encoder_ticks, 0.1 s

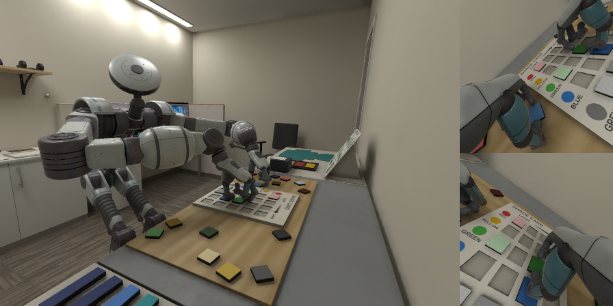R joints 117 35 -83 103 -129 74 -117, 821 -29 24, -1 0 -100, 99 13 0, 20, tips 25 30 133, 25 85 135, 8 56 79. L joints 115 57 -82 110 61 -61 41, 786 210 14, 0 0 -100, -95 30 0, 26, tips 24 -26 134, 25 -91 135, 9 -54 93. Torso joints 283. Base. Camera 1230 -721 368, -54 82 -19, 83 55 3
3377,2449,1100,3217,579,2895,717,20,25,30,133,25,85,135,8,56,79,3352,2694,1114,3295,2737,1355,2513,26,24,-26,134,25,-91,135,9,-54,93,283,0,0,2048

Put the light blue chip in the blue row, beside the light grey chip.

3375,2449,1098,3216,577,2893,718,5,24,35,131,26,79,134,9,56,79,3352,2694,1114,3294,2737,1355,2514,25,24,-27,134,25,-90,135,9,-54,93,282,0,0,2048
